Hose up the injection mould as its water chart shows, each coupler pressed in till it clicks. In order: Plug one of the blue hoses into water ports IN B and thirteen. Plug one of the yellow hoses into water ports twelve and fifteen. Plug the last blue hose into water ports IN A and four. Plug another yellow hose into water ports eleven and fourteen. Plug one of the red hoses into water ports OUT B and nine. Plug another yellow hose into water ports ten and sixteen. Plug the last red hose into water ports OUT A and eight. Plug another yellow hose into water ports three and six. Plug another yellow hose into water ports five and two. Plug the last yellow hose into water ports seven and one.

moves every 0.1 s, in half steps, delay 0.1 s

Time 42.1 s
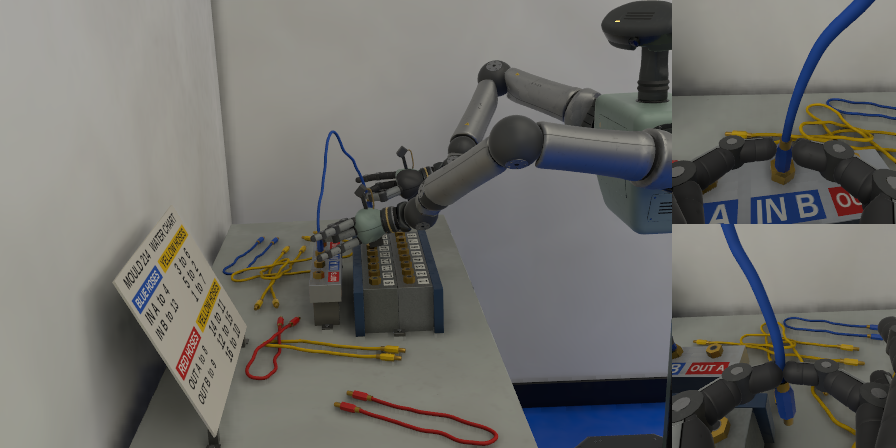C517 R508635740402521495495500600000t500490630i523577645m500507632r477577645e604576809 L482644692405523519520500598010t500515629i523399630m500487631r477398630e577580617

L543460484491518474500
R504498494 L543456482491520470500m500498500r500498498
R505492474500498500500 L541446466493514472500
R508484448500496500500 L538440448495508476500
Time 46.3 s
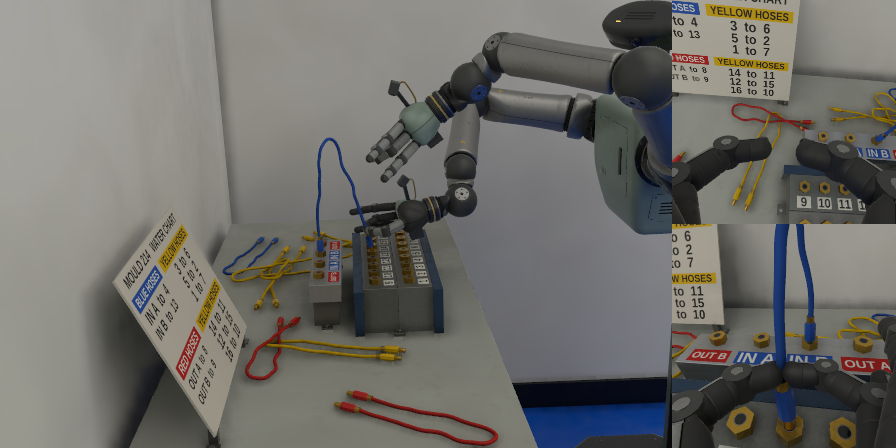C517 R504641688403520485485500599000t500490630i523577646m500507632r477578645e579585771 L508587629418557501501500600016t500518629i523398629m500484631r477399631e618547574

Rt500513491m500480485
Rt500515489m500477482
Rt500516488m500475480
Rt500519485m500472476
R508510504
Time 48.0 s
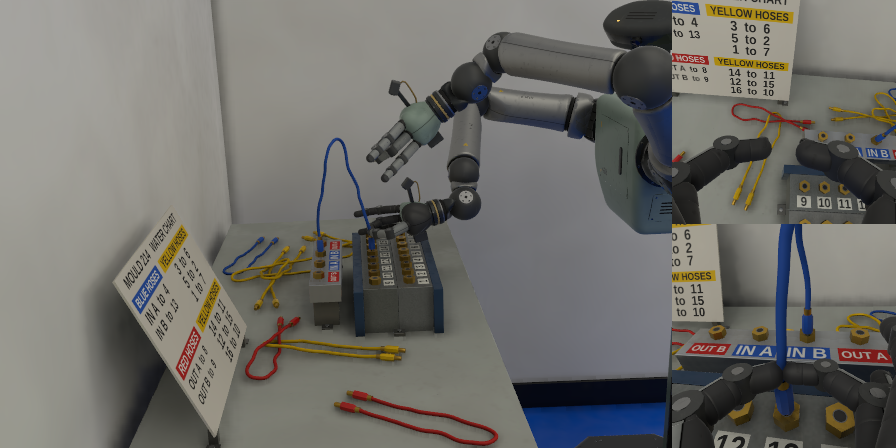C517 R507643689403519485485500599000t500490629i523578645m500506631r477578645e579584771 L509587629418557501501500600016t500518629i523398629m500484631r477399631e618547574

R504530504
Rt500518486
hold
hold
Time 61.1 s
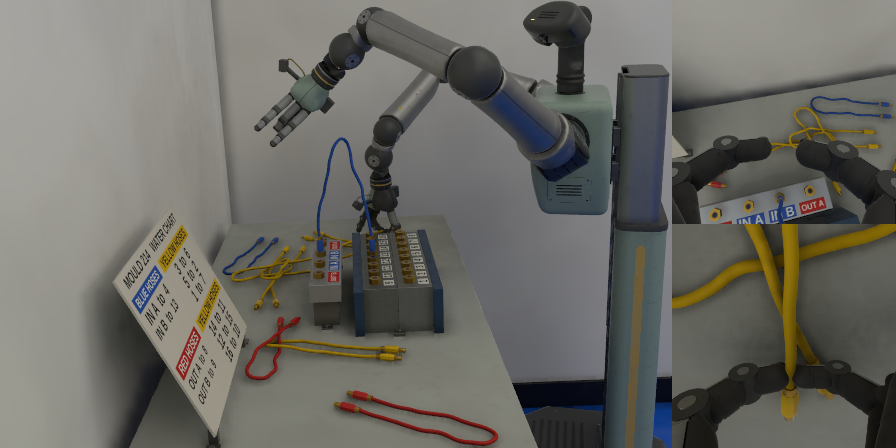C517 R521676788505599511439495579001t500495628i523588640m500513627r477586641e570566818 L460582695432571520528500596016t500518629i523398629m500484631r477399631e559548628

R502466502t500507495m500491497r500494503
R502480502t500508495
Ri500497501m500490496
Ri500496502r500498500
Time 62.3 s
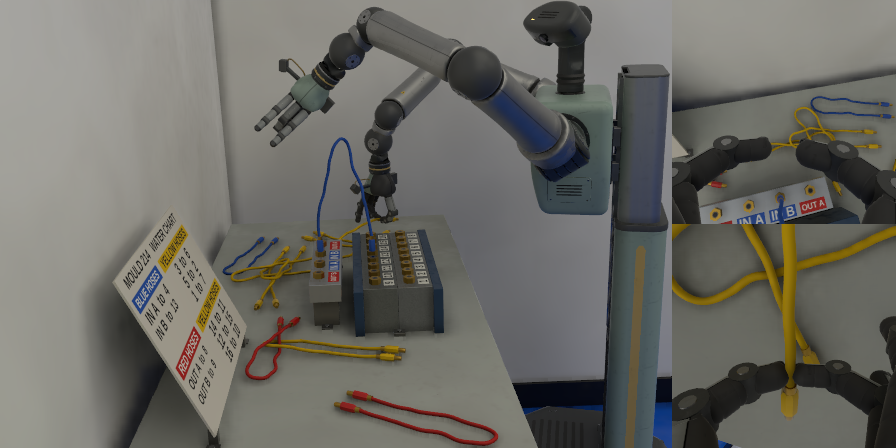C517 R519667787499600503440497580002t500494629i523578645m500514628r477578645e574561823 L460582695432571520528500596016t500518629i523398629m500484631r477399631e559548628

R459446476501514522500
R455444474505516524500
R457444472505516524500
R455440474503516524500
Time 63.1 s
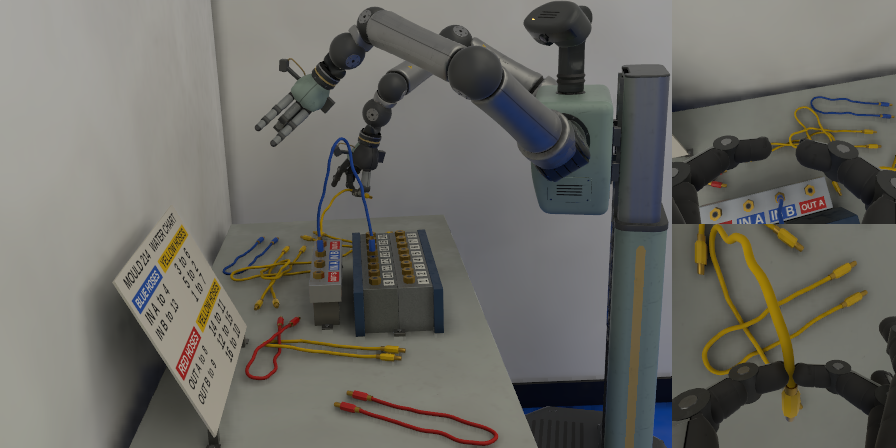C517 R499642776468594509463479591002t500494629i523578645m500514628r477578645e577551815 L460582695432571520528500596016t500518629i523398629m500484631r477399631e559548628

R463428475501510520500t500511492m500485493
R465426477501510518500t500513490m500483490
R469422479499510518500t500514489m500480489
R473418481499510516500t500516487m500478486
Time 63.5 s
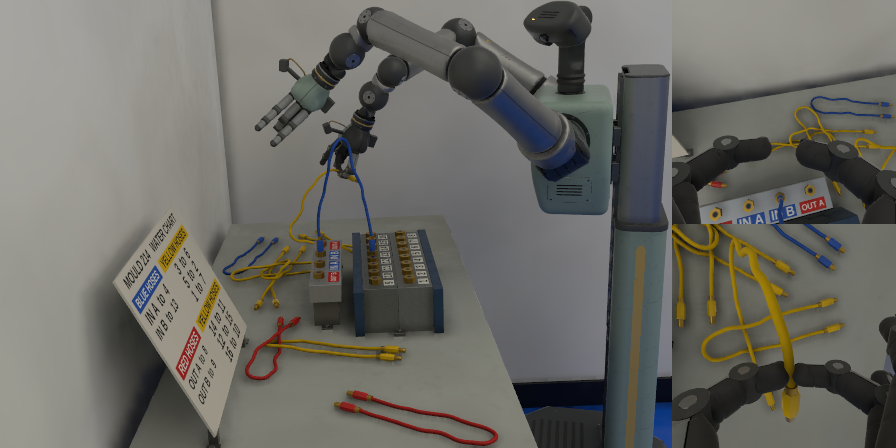C517 R491626770457589512474475593001t500495629i523578645m500513628r477578645e578546808 L460582695432571520528500596016t500518629i523398629m500484631r477399631e559548628

R477416485501510516500t500517486m500476484
R481412487501508516500
R488410490499506514500t500517486
R490410494499506514500
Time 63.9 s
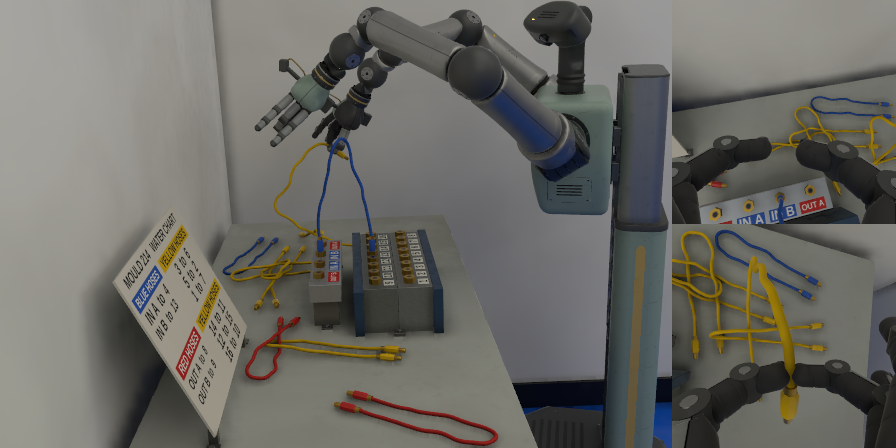C517 R486608766448584515483473595000t500495629i523578645m500513628r477578645e581541802 L460582695432571520528500596016t500518629i523398629m500484631r477399631e559548628

R492410496498506512500
R496410494498506512500
R496408496498506512500
R498406498498506512500
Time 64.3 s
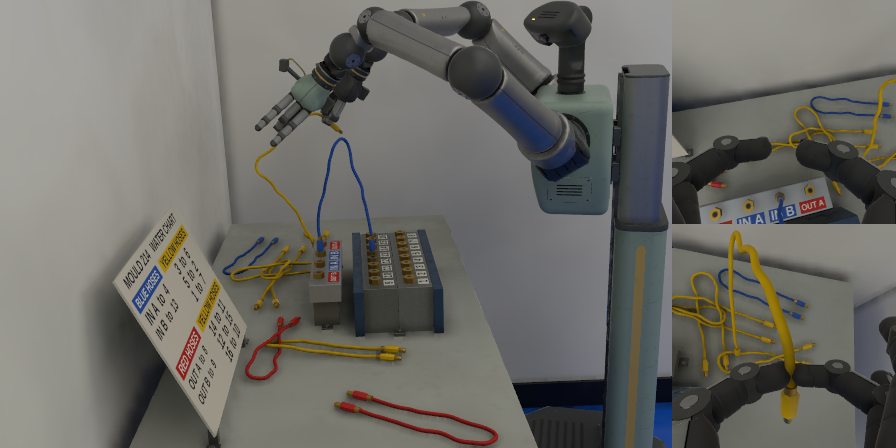C517 R483588765441579516490473596000t500495629i523578645m500513628r477578645e586535797 L460582695432571520528500596016t500518629i523398629m500484631r477399631e559548628

R498408498498506512500
R498408498498506512500
R498408498498506512500
R498412498498504510500
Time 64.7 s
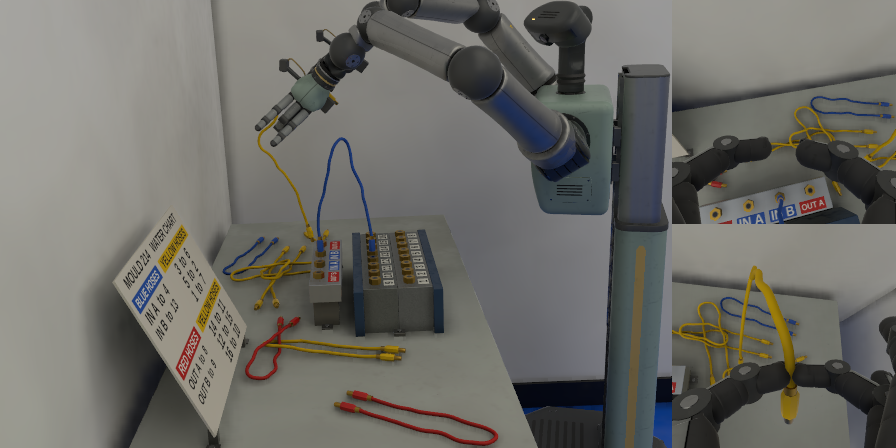C517 R482568764436574518496474596000t500495629i523578645m500513628r477578645e590531790 L460582695432571520528500596016t500518629i523398629m500484631r477399631e559548628

R500428498500504508500
R500448500500504508500
R502472500
hold
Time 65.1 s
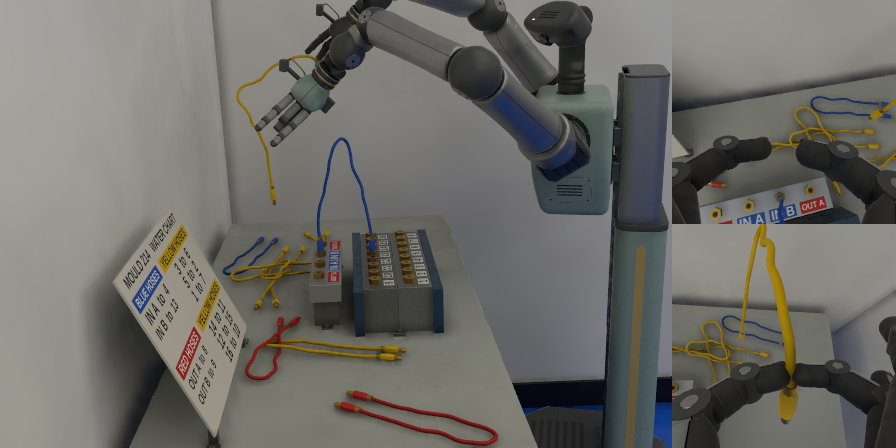C517 R481554763432571519500474597000t500495629i523578645m500513628r477578645e592529782 L460582694432571520528500596016t500518629i523398629m500484631r477399631e559548628

hold
R502498504
hold
hold
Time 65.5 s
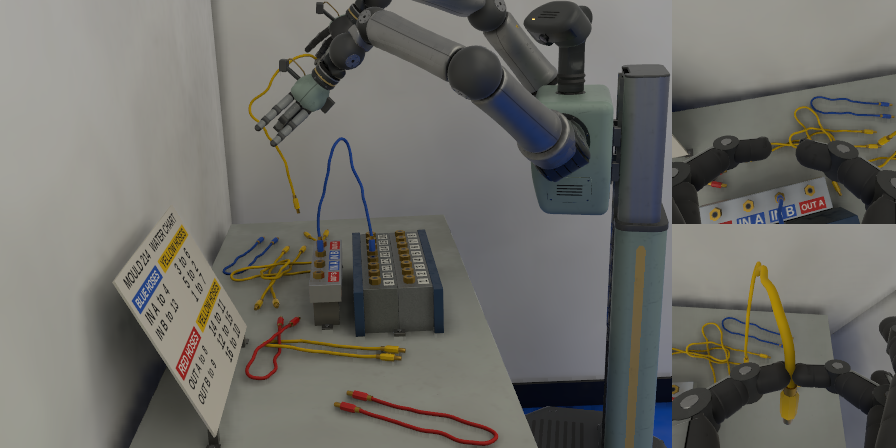C517 R481554764432571519500474597000t500495629i523578645m500513628r477578645e593529782 L460582695432571520528500596016t500518629i523398629m500484631r477399631e559548628

hold
hold
R506498502
R506498504
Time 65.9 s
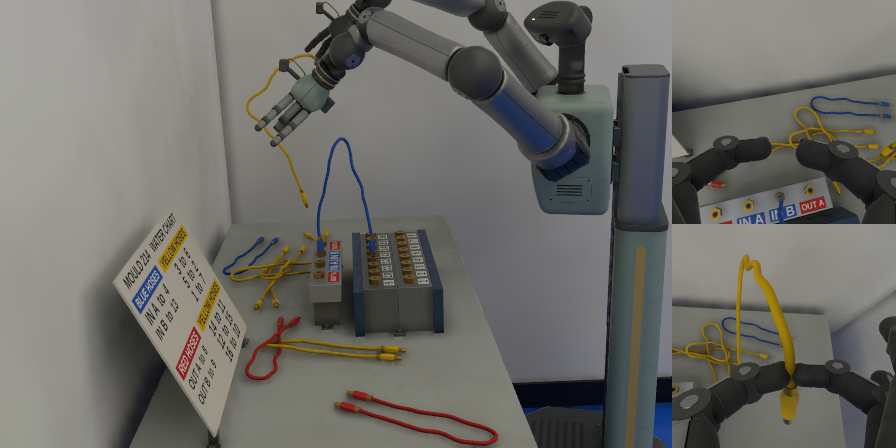C517 R481554764432571519500474597000t500495629i523578645m500513628r477578645e592529782 L460582695432571520528500596016t500518629i523398629m500484631r477399631e559548628

hold
hold
hold
hold
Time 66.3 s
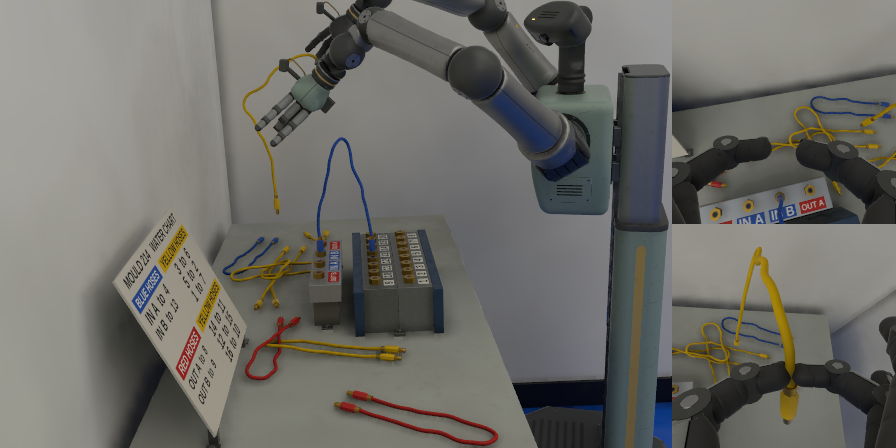C517 R481554764432571519500474597000t500495629i523578645m500513628r477578645e593529782 L460582695432571520528500596016t500518629i523398629m500484631r477399631e559548628

hold
hold
hold
hold
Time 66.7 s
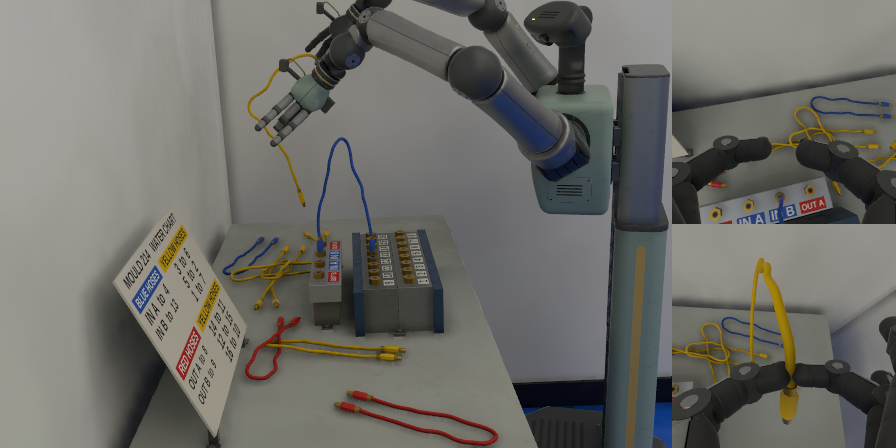C517 R481554764432571519500474597000t500495629i523578645m500513628r477578645e593529782 L460582695432571520528500596016t500518629i523398629m500484631r477399631e559548628

hold
hold
hold
hold
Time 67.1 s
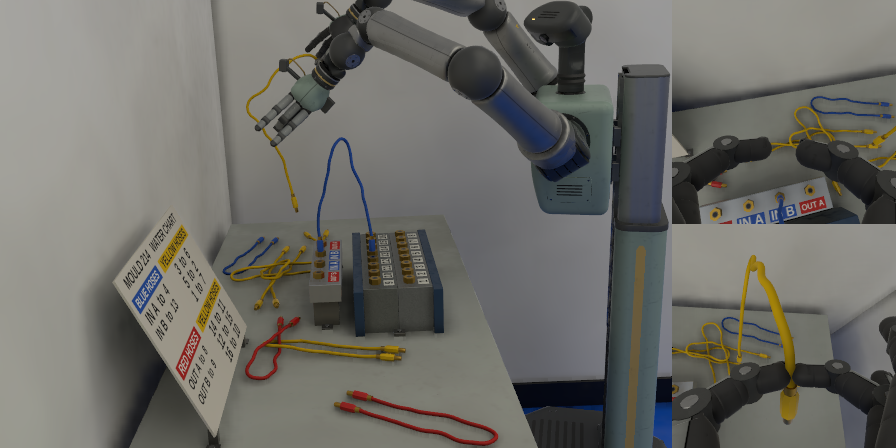C517 R481554764432571519500474597000t500495629i523578645m500513628r477578645e593529782 L460582695432571520528500596016t500518629i523398629m500484631r477399631e559548628

hold
hold
hold
hold
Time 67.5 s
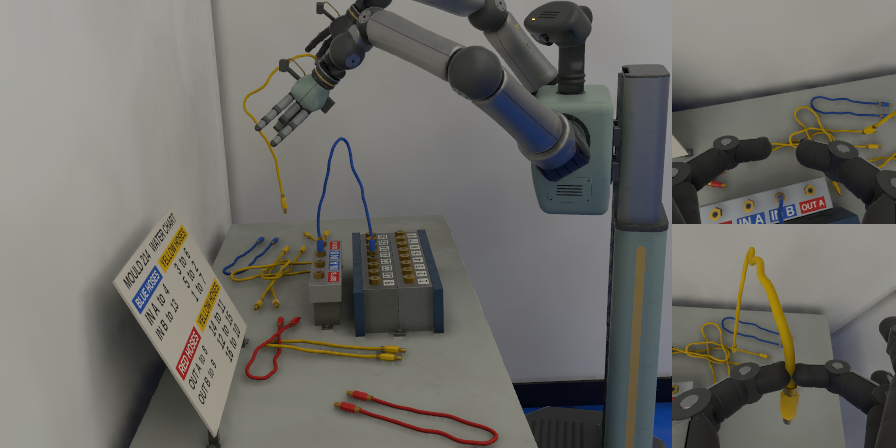C517 R481554764432571519500474597000t500495629i523578645m500513628r477578645e593529782 L460582695432571520528500596016t500518629i523398629m500484631r477399631e559548628

hold
hold
hold
hold
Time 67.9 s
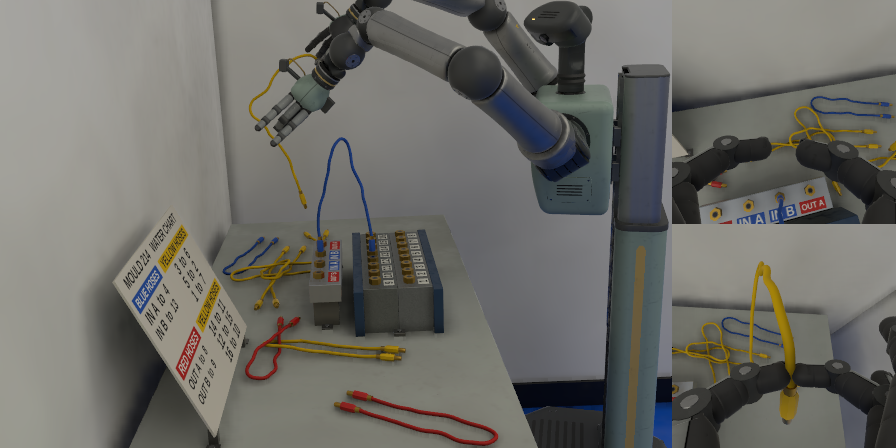C517 R481554764432571519500474597000t500495629i523578645m500513628r477578645e593529782 L460582695432571520528500596016t500518629i523398629m500484631r477399631e559548628

hold
hold
hold
hold
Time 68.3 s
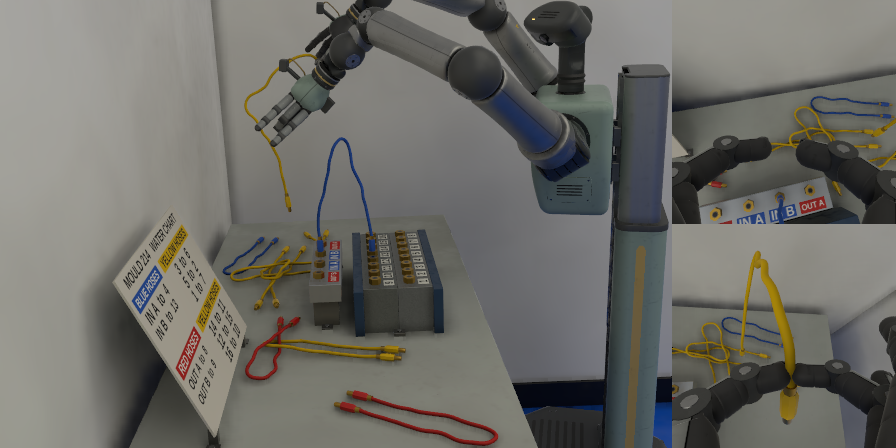C517 R481554764432571519500474597000t500495629i523578645m500513628r477578645e593529782 L460582695432571520528500596016t500518629i523398629m500484631r477399631e559548628

hold
hold
hold
hold
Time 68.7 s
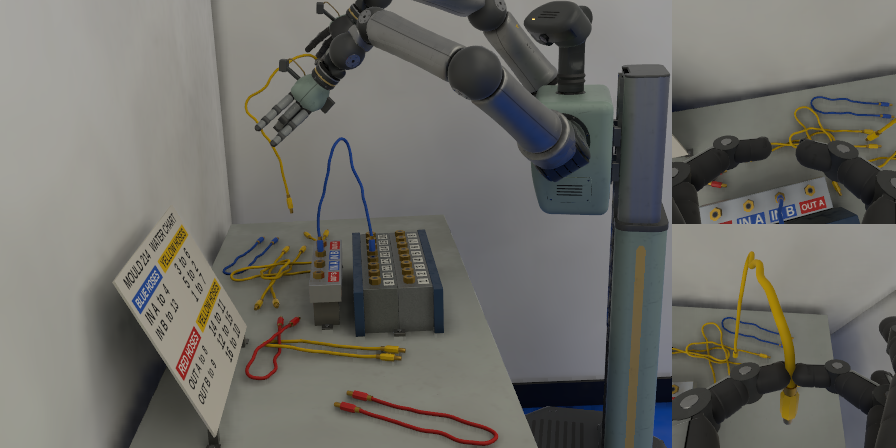C517 R481554764432571519500474597000t500495629i523578645m500513628r477578645e593529782 L460582695432571520528500596016t500518629i523398629m500484631r477399631e559548628

hold
hold
hold
hold
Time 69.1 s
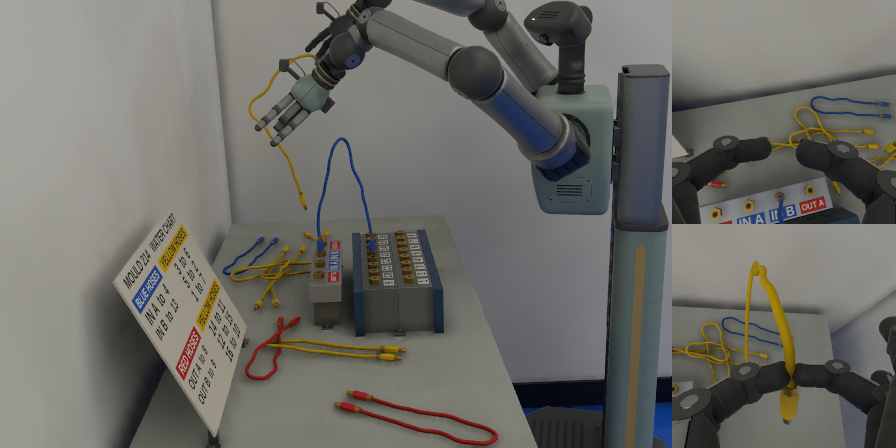C517 R481554764432571519500474597000t500495629i523578645m500513628r477578645e593529782 L460582695432571520528500596016t500518629i523398629m500484631r477399631e559548628

hold
hold
hold
hold
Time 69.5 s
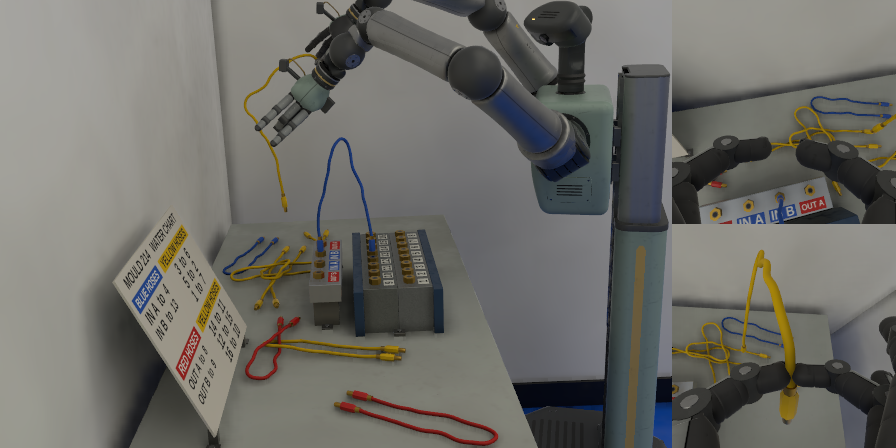C517 R481554764432571519500474597000t500495629i523578645m500513628r477578645e593529782 L460582695432571520528500596016t500518629i523398629m500484631r477399631e559548628

hold
hold
hold
R534502499496504496500e516488507 L528498501
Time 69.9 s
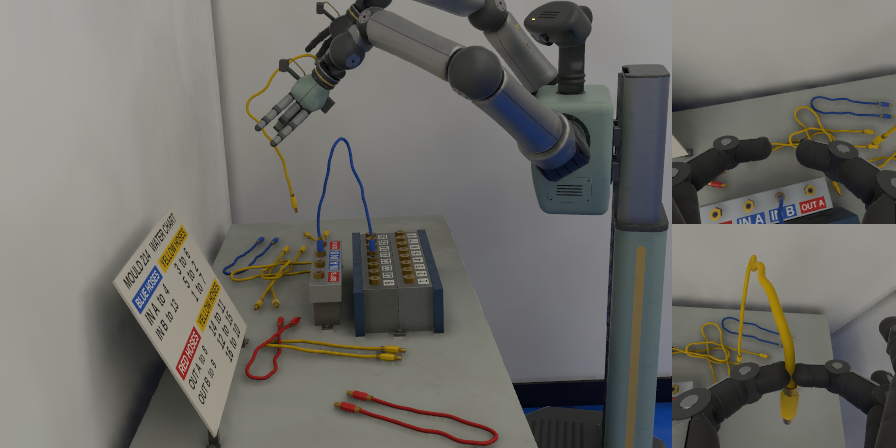C517 R481554764432571519500474597000t500495629i523578645m500513628r477578645e593529782 L460582695432571520528500596016t500518629i523398629m500484631r477399631e559548628

R564504495490508492500e539474518 L554498502
R590502494488510492500e553464528 L572496505498498502500
R604504494486512491500e555466532 L576496507
R604508494484512489500e557470530 L576498509
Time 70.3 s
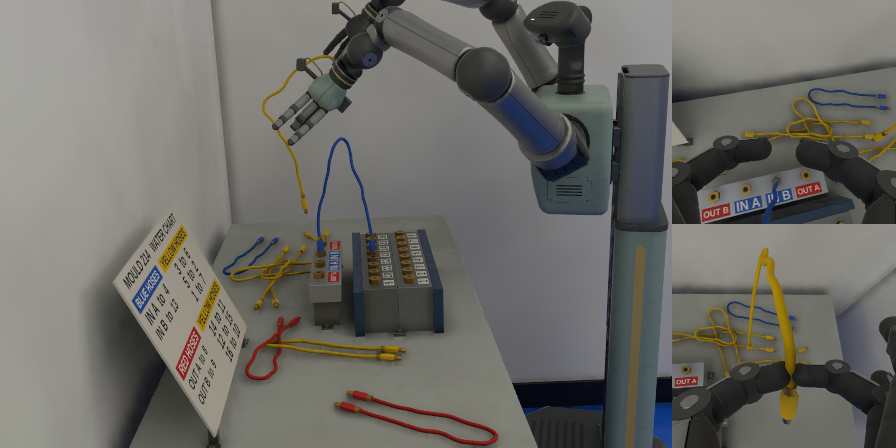C517 R496555762437575518505481598000t500495629i523578645m500513628r477578645e601523787 L471582695431570519528501596016t500518629i523398629m500484631r477399631e563549624

R600510494483512487500e555476528 L572500509498500498500
R596510494483512487500e549480526 L572500507
R594510492486512489500m500476484e553482524 L574500507
R592514494486512489500e547486524 L574498507498498500500
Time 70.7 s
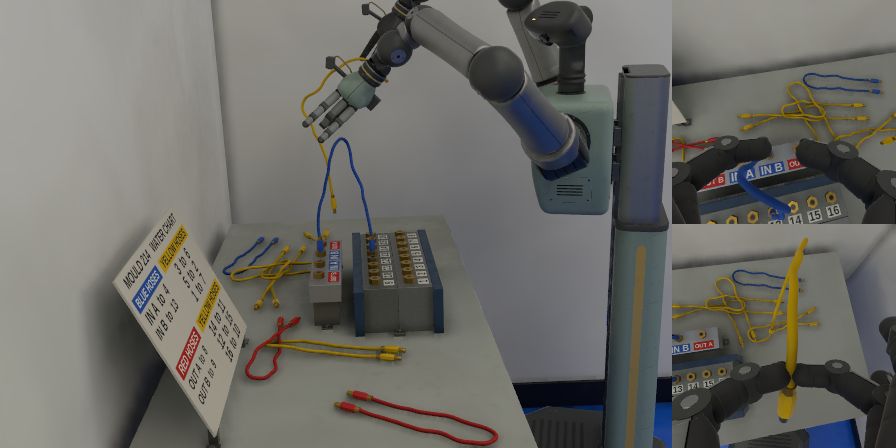C517 R517558761445582514513492599000t500495629i523578645m500513628r477578645e613517794 L487582697432571519527501596016t500518629i523398629m500484631r477399631e568548621

R588520495487512486500t500517486 L572496509
R572540497489510486500 L562498510498500500500
R552562498492506488500 L544498506
R526580501494504490500 L524500503
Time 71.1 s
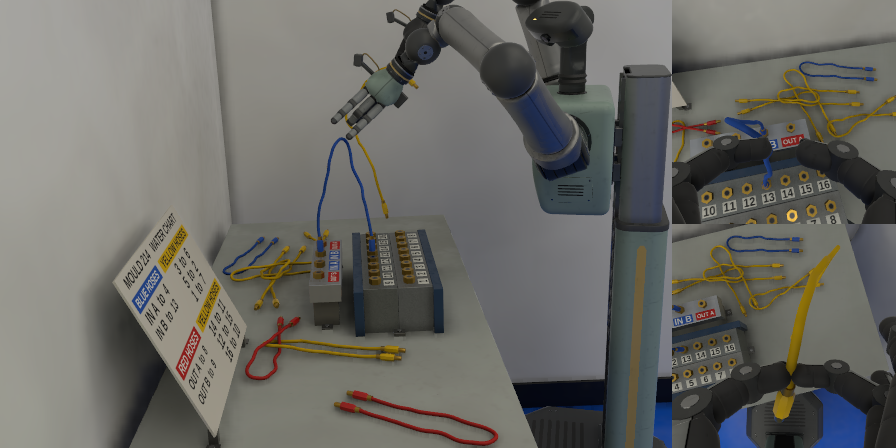C517 R534565760453588511520498598000t500496629i523578645m500513628r477578645e621515801 L501582699431570517527502596016t500518629i523398629m500484631r477399631e572547619

R506584504496502492500
R494586504496500492500
R490584506498500492500t500516487i500499500m500478486r500499501
R486588511498500492500t500514489m500480489
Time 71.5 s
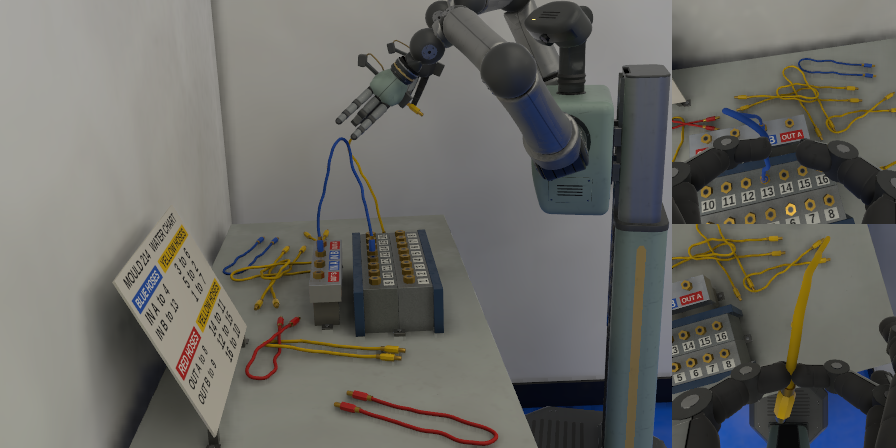C517 R534584760459591509522500598000t500496629i523578645m500513628r477578645e614520810 L503582699431571517527502596016t500518629i523398629m500484631r477399631e572547618

R480590511498500490500m500479488e451528516
R477590515498500490500t500516487m500477486e448530512
R473594517498500488500t500517486i500501500m500476484e444536512
R471592519496498488500e444540512
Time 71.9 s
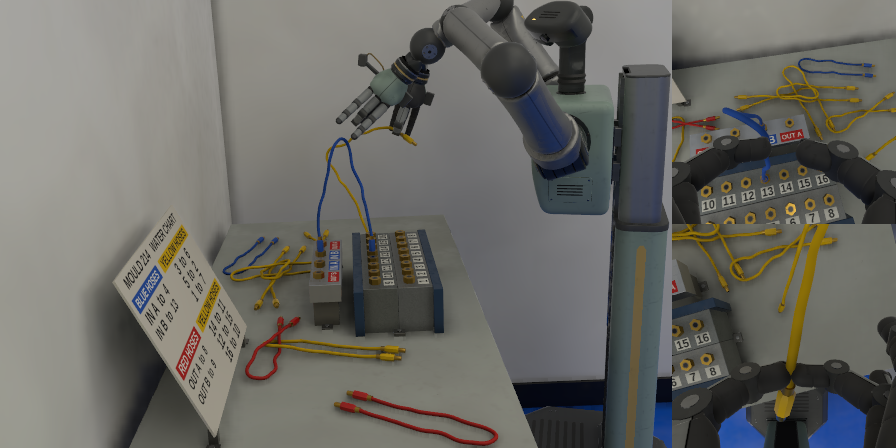C517 R529604763466594508522500598000t500496629i523577645m500513628r477577646e603526813 L503582699431571517527502596016t500518629i523398629m500484631r477399631e573547618

R473590523496498488500t500514488i500499501m500480488r500499500e443546514
R477590527497498486500t500514489e441554520
R481590529497496486500m500481489e447554518
R485590533497492486500t500510492i500498501m500486493r500498501
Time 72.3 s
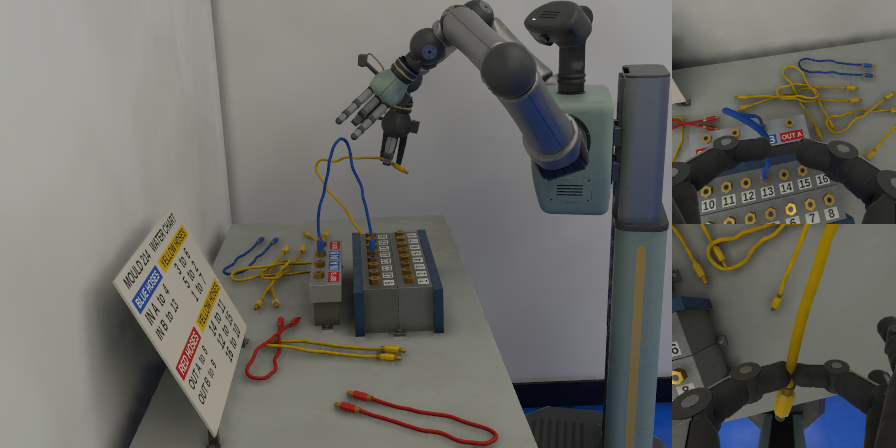C517 R523625768477597505520499598000t500496629i523577646m500513628r477576646e591535816 L503582699431571517527502596016t500518629i523398629m500484631r477399631e573547618

R491588536497490484500t500509493i500499500m500488494r500499500
R496586538497488482500t500511491i500500499m500485492r500501500
R500582540497488484500t500509493i500501500m500487494
R502576548497486486500t500509494m500489495
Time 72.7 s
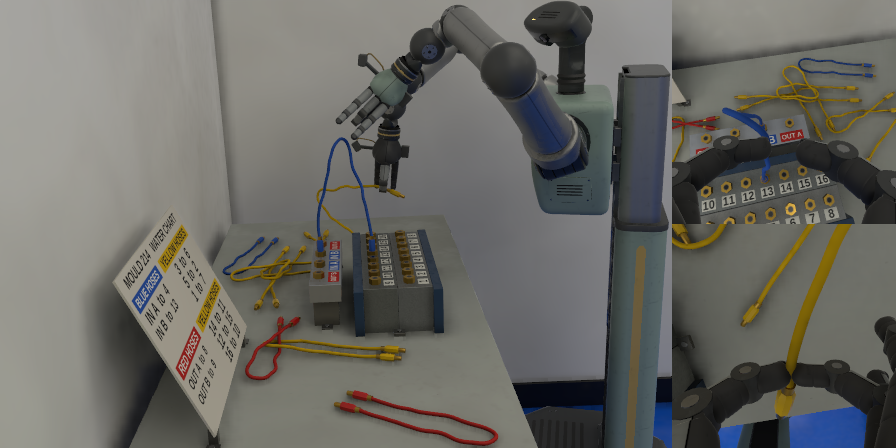C517 R521644775489599502512499599000t500496629i523575646m500513628r477576646e582546820 L503582699431571517527502596016t500518629i523398629m500484631r477399631e573547618

R504570558497482486500i500501500
R507560570498478488500r500500499
R509548578498478492500t500511492i500501499m500486493r500501499
R511536584500476496500t500510493m500487494e512532552
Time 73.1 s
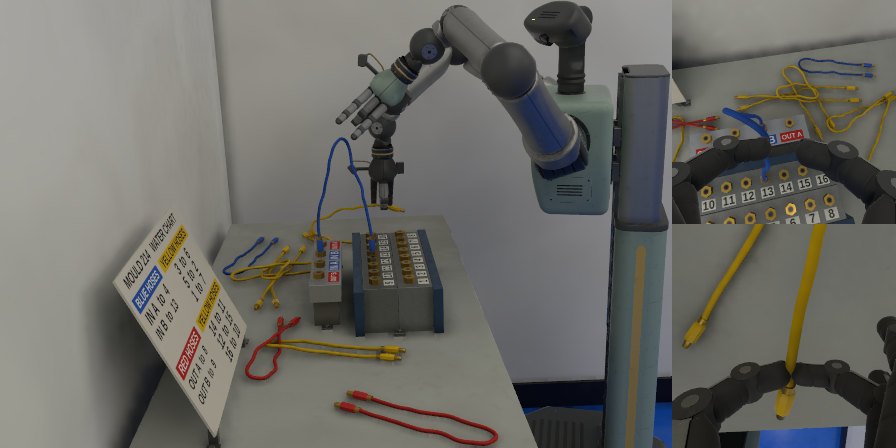C517 R521659788499600500498500600000t500495630i523577646m500513629r477576646e579555826 L503582699431571517527502596016t500518629i523398629m500484631r477399631e573547618

R514524590500474500500t500511491m500484492e519540563 L504500506
R514518590500474500500t500513490m500482490e524528555 L509508524498500494500
R514516590502474500500t500511491m500484492e526516543 L516518545493500486500
R513516588502476500500t500513490m500482490e526522543 L523526569491500480500e487444571
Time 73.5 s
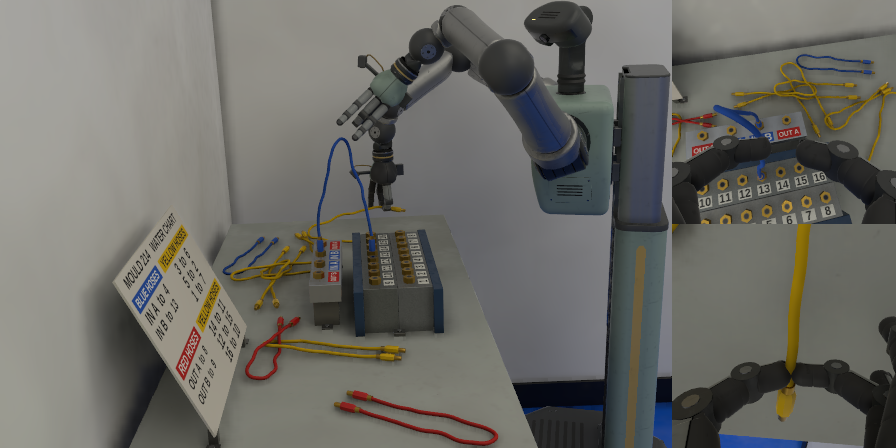C517 R523665807500600500479500598000t500496630i523578645m500513629r477577645e583561838 L504583702434573517527502596016t500518629i523398629m500484631r477399631e572546620

R513516584500478500500t500515488m500479487e524524541 L527534583491500476500e489436586
R513512570500482500500t500516486m500477485 L530538591491500474500e480446599
R508506548500486500500t500515488i500499500m500480487 L532540593491502474500e468462605
R505502522502492500500m500480488r500499500 L532542593491502472500e476466611
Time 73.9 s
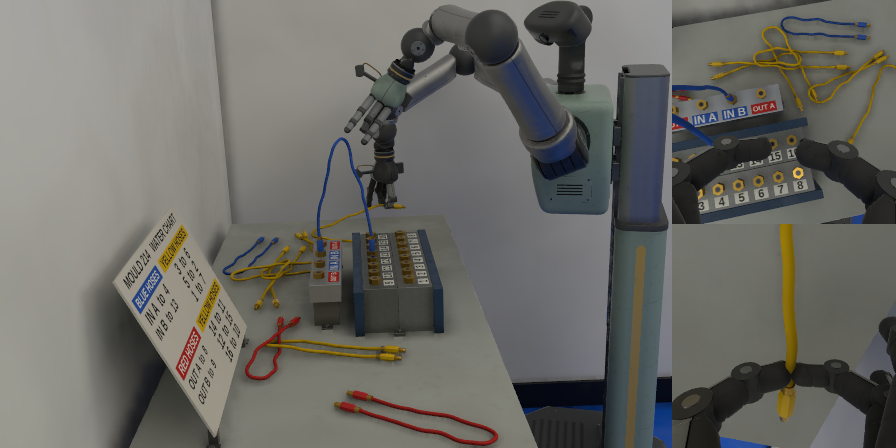C517 R525668824500600499464500593000t500496630i523578645m500513629r477577645e589565847 L509592720448585511527504596016t500518629i523398629m500484631r477399631e568533638

Rt500511492i500497501m500485493r500497501 L530542591491500472500e485470615
Rt500509494i500499501m500488495r500498501 L530546591491500474500e478486613
Rt500509493r500500501 L530552589491502474500e466504607
Ri500501500m500488494r500501500 L527560583493502474500e462518602
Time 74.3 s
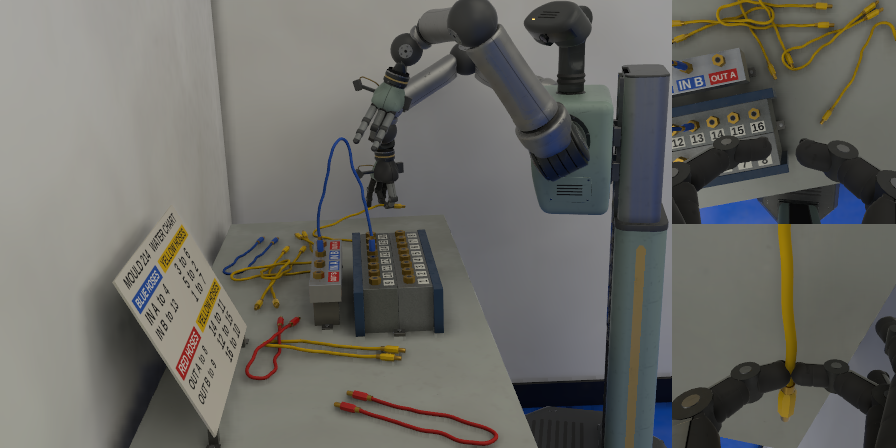C517 R525669825500600500462500592000t500495630i523576646m500513629r477576646e589565847 L515602740466594505528506596016t500518629i523398629m500484631r477399631e564527662

L525570575493500474500
Ri500501499r500501499 L523580565493500474500
L520588557493502476500
L520598545493502480500
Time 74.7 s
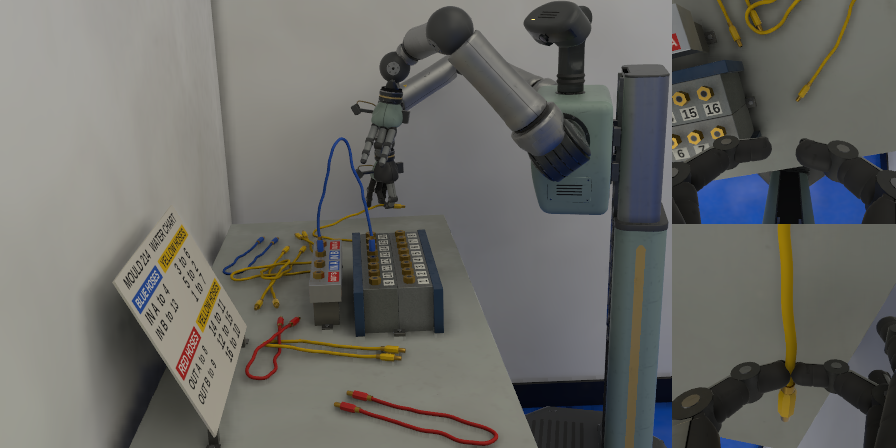C517 R525669826500600500462500593000t500495630i523576645m500513629r477577645e589565847 L520619756485599499530506595016t500518629i523398629m500484631r477399631e555533683

Ri500501500 L517604535493500482500
L515608527495500482500
L513608522497500484500
L511602518497500486500
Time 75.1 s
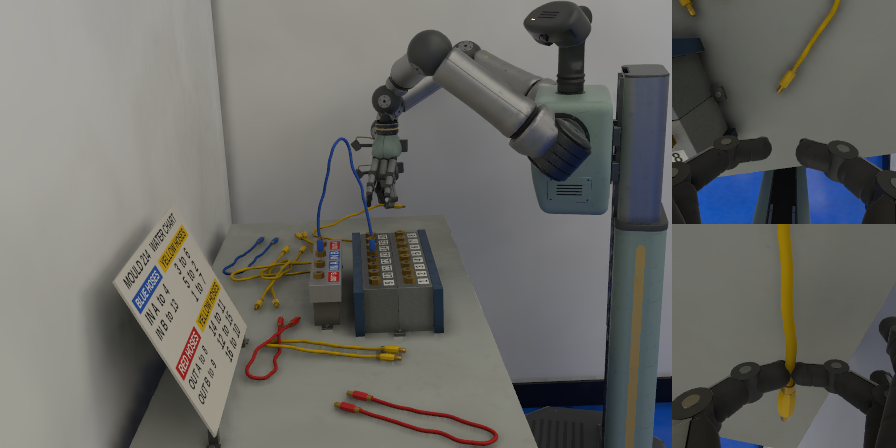C517 R525669826500600500462500593000t500495630i523578645m500513629r477577645e589565847 L524642765499600494531506595016t500518629i523398629m500484631r477399631e546545697

L511588516498500488500
L508568512498500492500
L506546506498500494500
L506522502
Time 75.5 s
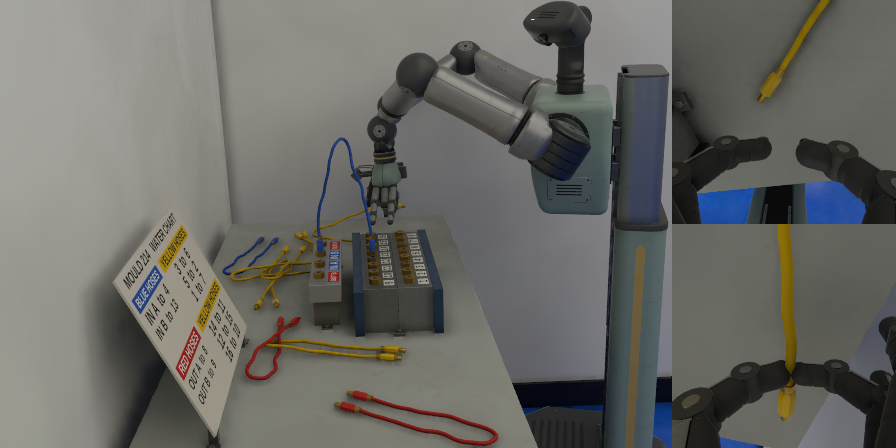C517 R525669826500600500462500593000t500495630i523578645m500513629r477577645e589565847 L526660768507599492532506595016t500518629i523398629m500484631r477399631e540558705

hold
hold
L500498498
hold
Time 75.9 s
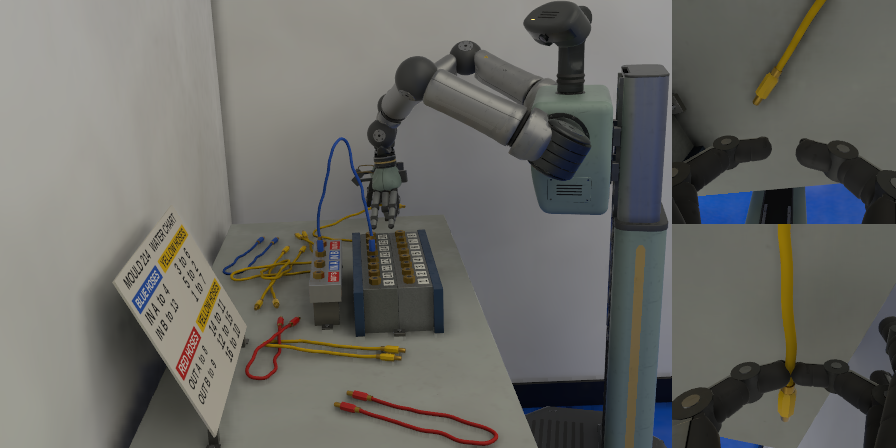C517 R525669825500600500462500593000t500495630i523578645m500513629r477577645e589565847 L526661768508599492532505595016t500518629i523398629m500484631r477399631e540560706

hold
hold
R500498496 L502498496
R498496494 L500498494
R500496494
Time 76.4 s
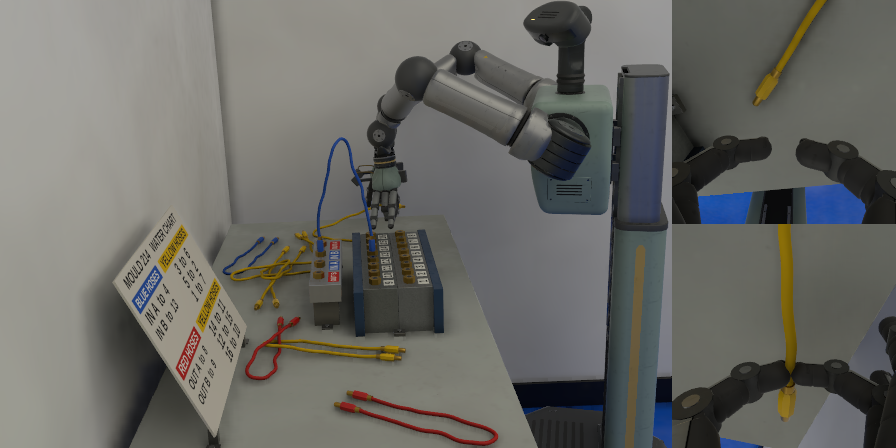C517 R525669825500600500462500593000t500495630i523578645m500513629r477577645e589565847 L526661768508599492532505595016t500518629i523398629m500484631r477399631e540560706

hold
hold
hold
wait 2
L490510498500512500500
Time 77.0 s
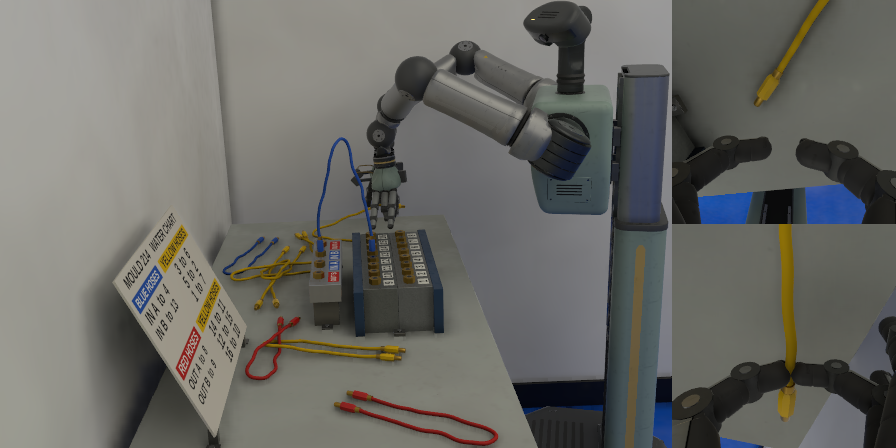C517 R525669825500600500462500593000t500495630i523578645m500513629r477577645e589565847 L526661768508599492532505595016t500518629i523398629m500484631r477399631e540560706

L476524501500524500500
L464534501500532500500
L460536504502534500500
L468540501502528500500
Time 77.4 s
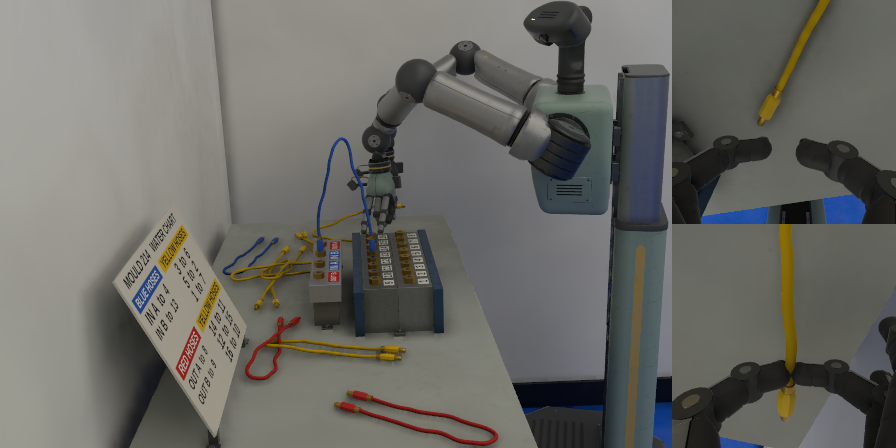C517 R525668825500600500462500593000t500495630i523578645m500513629r477577645e589565847 L521666768507599490546506589016t500518629i523398629m500484631r477399631e540562709

L482544499500518500500
L492546498500510502500
L498546498e486542507
L500544498e482548501
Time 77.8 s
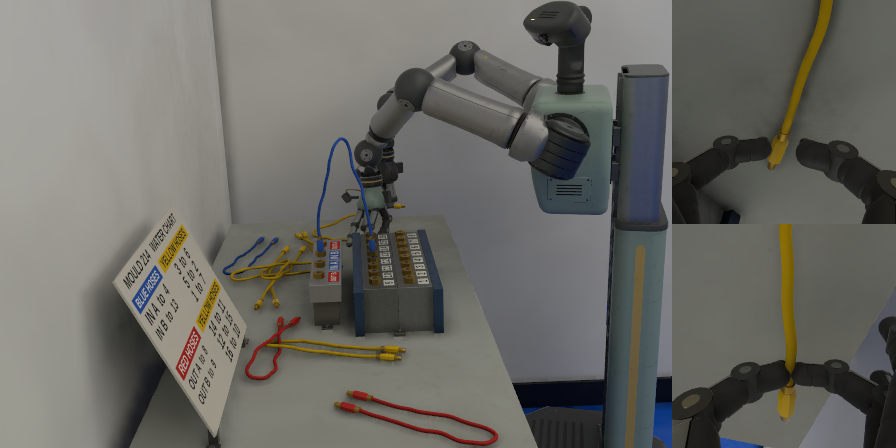C517 R525669825500600500462500593000t500495630i523578645m500513629r477577645e589565847 L516676769506599489559505581016t500518629i523398629m500484631r477399631e540568714

L502540496e488540504
L502522496e494524504
L502508496e498512504
Lt500497502m500503501r500498498
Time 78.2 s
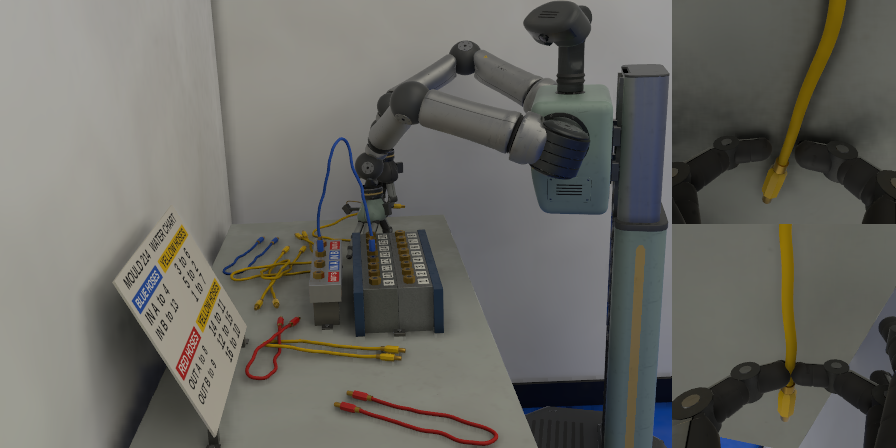C517 R525668825500600500462500593000t500495630i523578645m500513629r477577645e589564847 L515683769505599490559505581015t500517627i523398629m500484630r477399631e537574713

Lt500496502m500504501
Lm500504501
Lm500504501
R500498498 Lt500498502m500504501
